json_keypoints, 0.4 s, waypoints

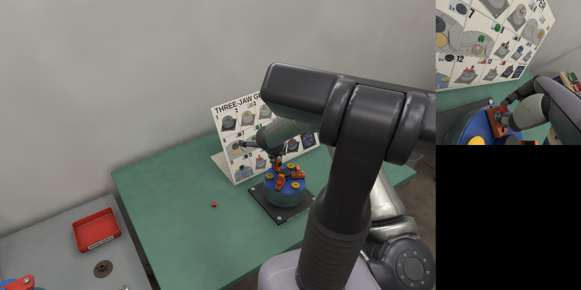R 590 -175 986, 1 -4 -100, 71 -70 3, 4, tips 12 27 104, 13 49 106, 6 38 53, -8 36 47. Base. Camera -132 173 1721, 75 -16 -64, -25 -97 -5
{"arm": {"points": [588.9, -170.4, 1106.4, 581.0, -166.4, 986.1, 598.1, -183.3, 986.9], "thumb": [12.5, 26.7, 104.4], "index": [13.2, 48.7, 105.6], "middle": [5.6, 38.0, 52.8], "ring": [-8.3, 35.9, 47.0]}, "base": [0.0, 0.0, 0.000]}

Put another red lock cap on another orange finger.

{"arm": {"points": [588.6, -170.9, 1101.9, 582.1, -168.2, 981.7, 596.3, -182.3, 982.3], "thumb": [14.1, 39.7, 100.4], "index": [15.3, 36.6, 100.9], "middle": [5.6, 38.0, 52.7], "ring": [-8.3, 35.9, 46.9]}, "base": [0.0, 0.1, -0.001]}
